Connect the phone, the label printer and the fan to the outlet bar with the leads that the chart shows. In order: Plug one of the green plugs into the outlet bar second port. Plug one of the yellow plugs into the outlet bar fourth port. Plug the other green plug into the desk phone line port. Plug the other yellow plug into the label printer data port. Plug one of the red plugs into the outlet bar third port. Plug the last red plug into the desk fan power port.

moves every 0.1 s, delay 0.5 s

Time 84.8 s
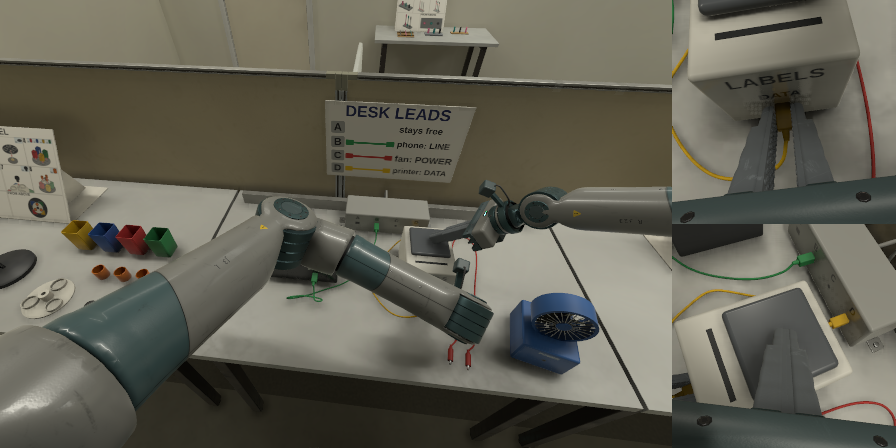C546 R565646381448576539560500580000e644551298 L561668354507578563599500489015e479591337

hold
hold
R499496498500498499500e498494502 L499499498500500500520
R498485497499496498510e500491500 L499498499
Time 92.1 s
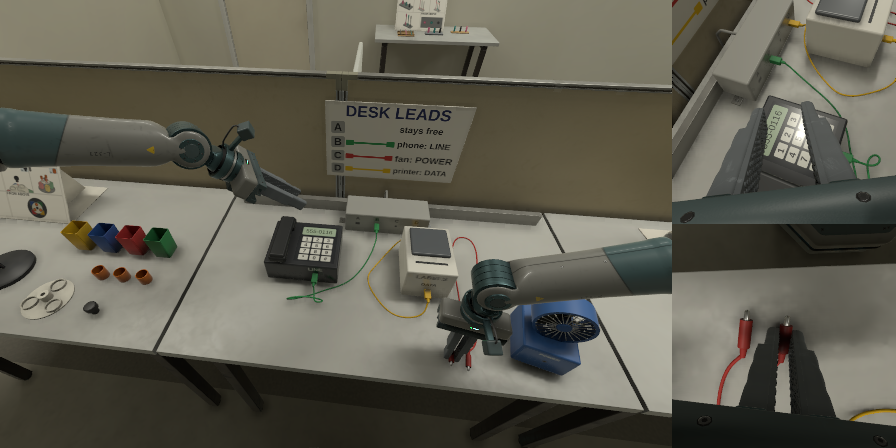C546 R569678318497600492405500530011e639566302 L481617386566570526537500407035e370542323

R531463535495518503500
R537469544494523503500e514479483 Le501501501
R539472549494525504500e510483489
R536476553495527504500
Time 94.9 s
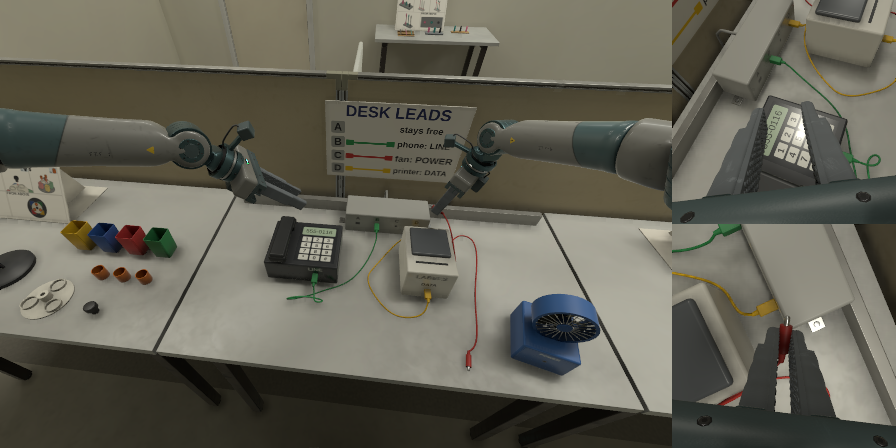C546 R573646408478596517567502575011e616550322 L481617386566570526537500407035e370542322

R470512494494533497500e466512512
R472515492494532498500e467514511
R474516492495530499500e468512510
R479514492496525499500e472509508
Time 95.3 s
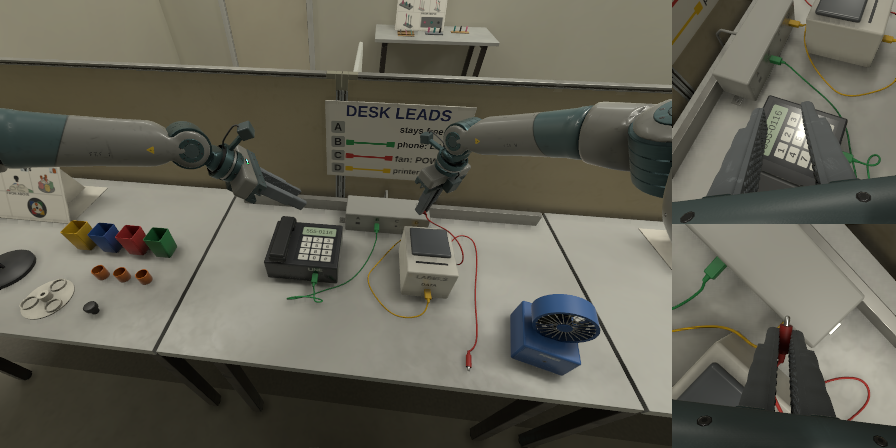C546 R561648409491598517591501541011e602545329 L481617386566570526537500407035e370542322

R483511493497519500500e478508507
R489507495498512500500
hold
hold
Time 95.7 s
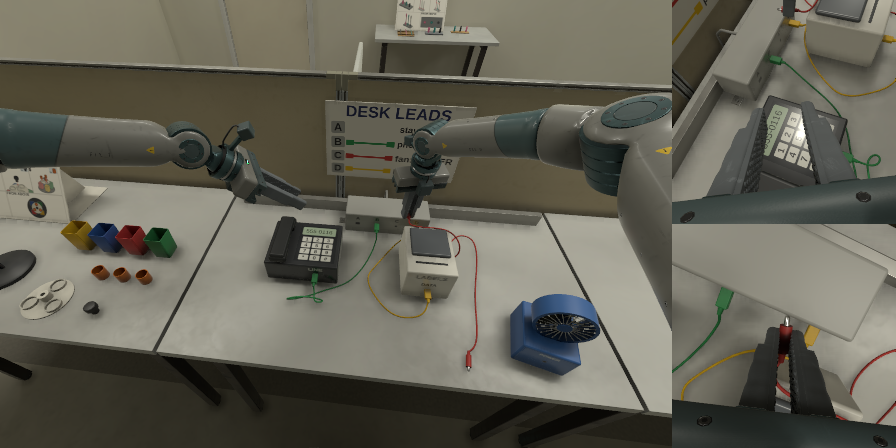C546 R553651408499599513599500511011e594548332 L481617386566570526537500407035e370542322

hold
hold
R501509499500500500504
R501517499
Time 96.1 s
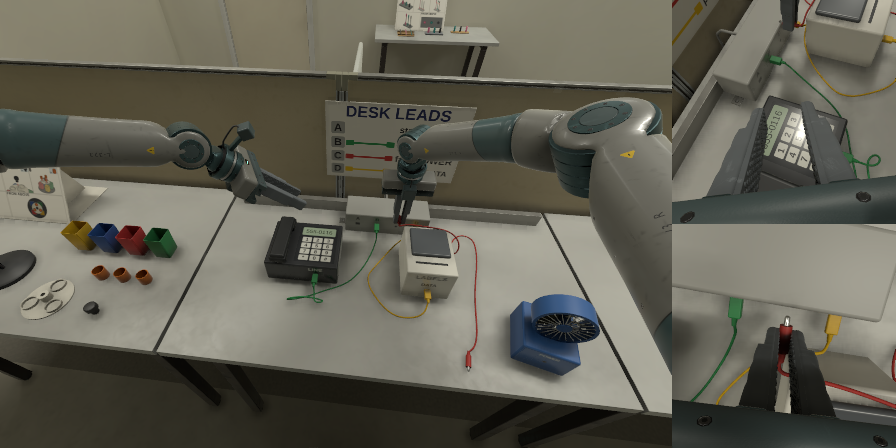C546 R548655406501600509600500490011e586550334 L481617386566570526537500407035e370542322

R501526498
R501529498500501501500
R502527499
R501524499
R501519499
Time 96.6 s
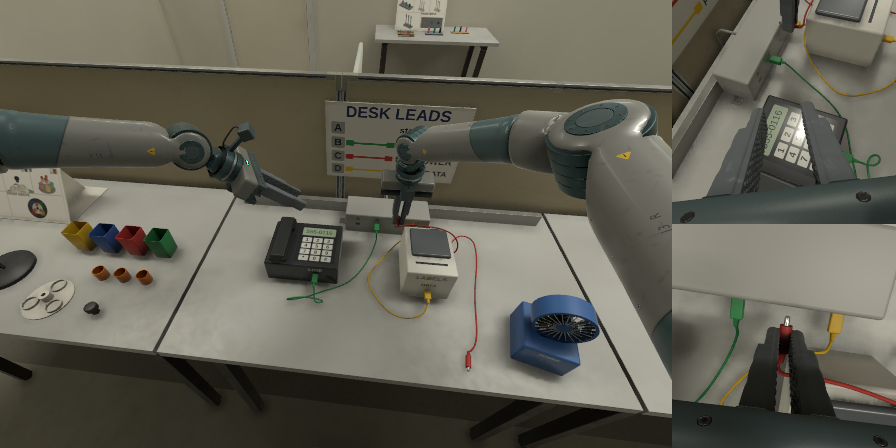C546 R548656406501600509599500489011e586551334 L481617386566570526537500407035e370542322

R500515499
hold
hold
R501502502
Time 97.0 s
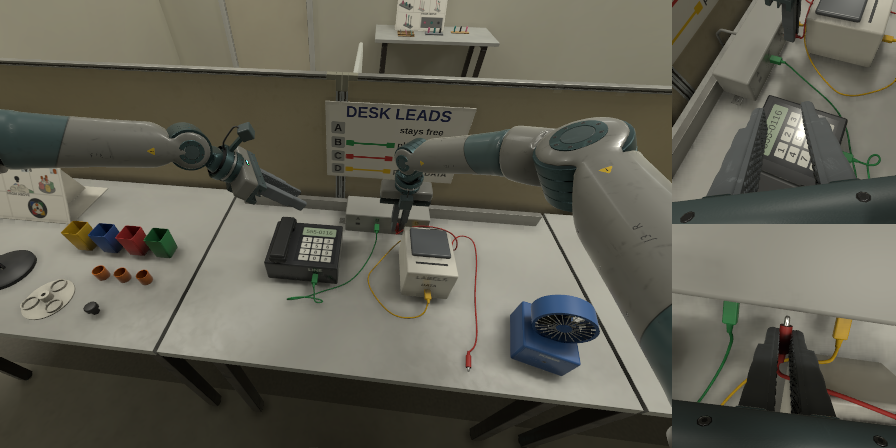C546 R548665406501600508599500488011e584559334 L481617386566570526537500407035e370542322

R501501505
R501501509
R501501511
R501501513
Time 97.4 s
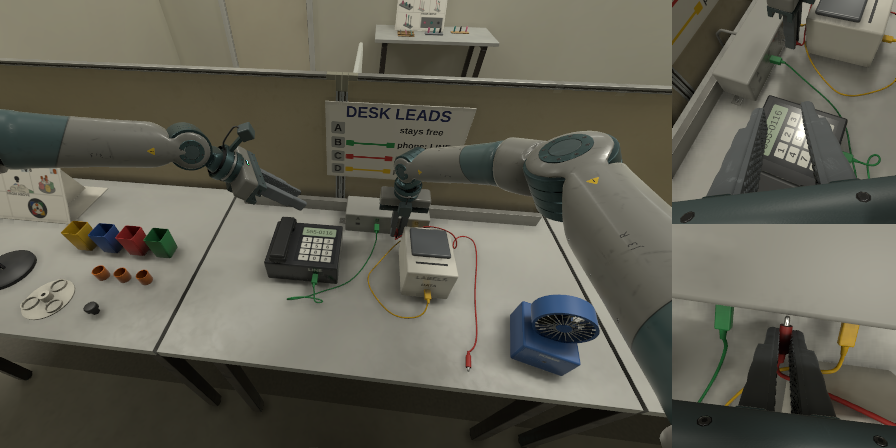C546 R548670406501600509599500488011e583562334 L481617386566570526537500407035e370542322

R501501514
R502501513
hold
hold
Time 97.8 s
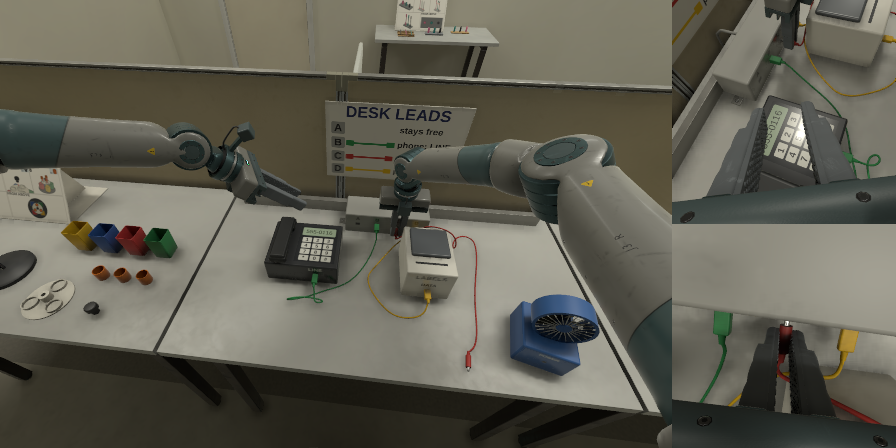C546 R548670407501600508599500488011e582563334 L481617386566570526537500407035e370542322

hold
hold
R501501504503500500490
R500501501
